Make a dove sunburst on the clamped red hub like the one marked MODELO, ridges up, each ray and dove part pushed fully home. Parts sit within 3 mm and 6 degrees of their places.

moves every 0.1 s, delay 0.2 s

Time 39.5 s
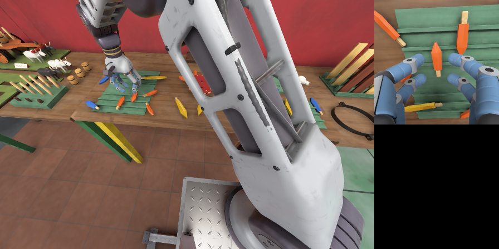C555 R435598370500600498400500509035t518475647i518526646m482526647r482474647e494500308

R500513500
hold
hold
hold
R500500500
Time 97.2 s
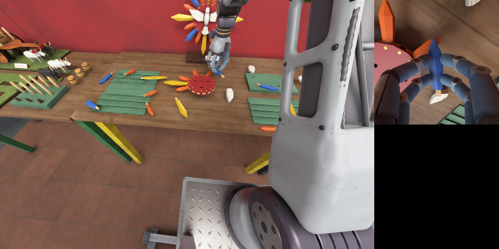C555 R529592408500600500585500553012t518485645i518513645m482513645r482486646e541492321

R441499515500492501500
R443503515500494501500
R445510513501496501500
R458515509501498500500
R479517503500499500500
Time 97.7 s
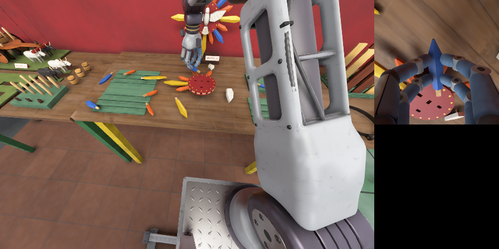C555 R501593415500600500578500562012t518485645i518513645m482513645r482486646e526503328

R495515500
R500509499
R500504499
hold
hold
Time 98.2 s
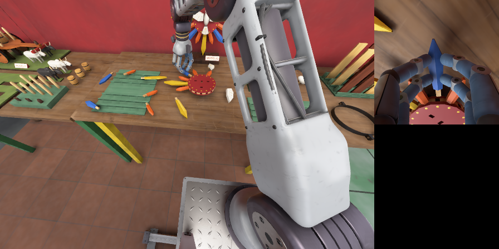C555 R495600415500600500578500563012t518485645i518513645m482513645r482486646e523507330

hold
R504499497500503501500
R507499494500506501500
R506498494
R503500495
R503500496
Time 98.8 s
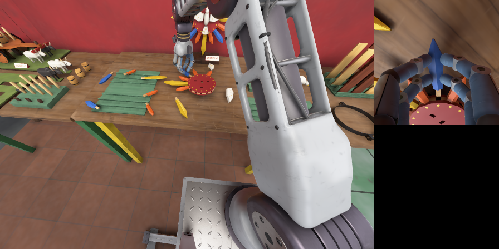C555 R497599414499600500581501559012t518485645i518513645m482513645r482486646e524504329

R504500496
R504499496
R504500495500500500500t500522488i500468481m500468481r500533480
R505500494t500525486i500464477m500465477r500536477
R506501493t500528484i500460473m500461473r500540473
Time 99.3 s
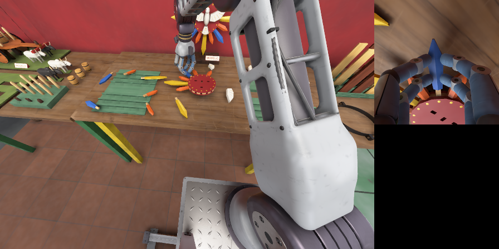C555 R498599412499600501581501559012t518485645i518513645m482513645r482486646e525502327

R506501493t500529482i500459471m500459471r500541470
R506501493
R506501493
R506501492
R506501492
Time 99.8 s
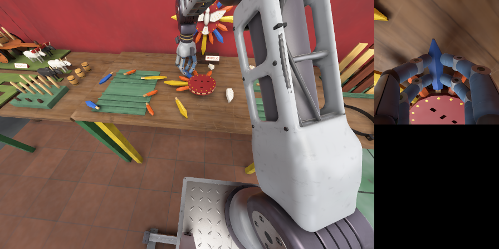C555 R500599410498600501581501559012t519486645i518514645m482513645r482486646e526500325

R506501493
hold
hold
R502501497t500529483m500460472r500541472
R501500499t500520489i500469482m500470482r500531482
R500500499t500502498i500493496m500493496r500507496
